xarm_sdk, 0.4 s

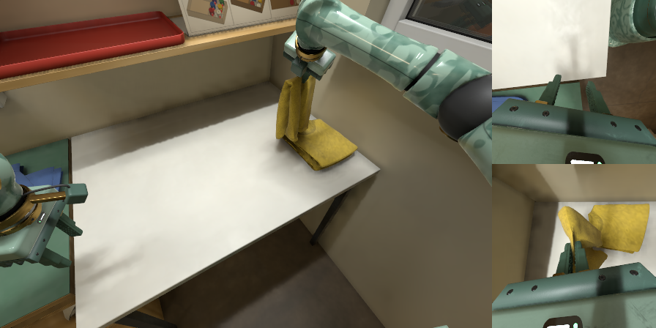R 708 -253 1032, 55 -21 -81, -69 -67 -29, 7. L 361 299 912, -1 1 -100, -100 0 1, 48. Base. Head -9 49. Camera 165 -12 1316, 65 -10 -75, -15 -99 0
right.set_servo_cartesian([708.1, -252.8, 1031.6, -160.4, -30.7, -56.1])
right.set_gripper_position(51)
left.set_servo_cartesian([360.7, 298.6, 912.3, 179.6, 0.4, -89.8])
left.set_gripper_position(374)
base.move(0.0, 0.0, 0.0)
head.move(-8.5, 48.8)

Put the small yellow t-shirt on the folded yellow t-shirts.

right.set_servo_cartesian([741.5, -283.0, 1030.4, -153.6, -27.6, -70.1])
right.set_gripper_position(32)
left.set_servo_cartesian([360.5, 298.7, 912.3, 179.6, 0.4, -89.8])
base.move(-0.2, 0.0, 0.0)
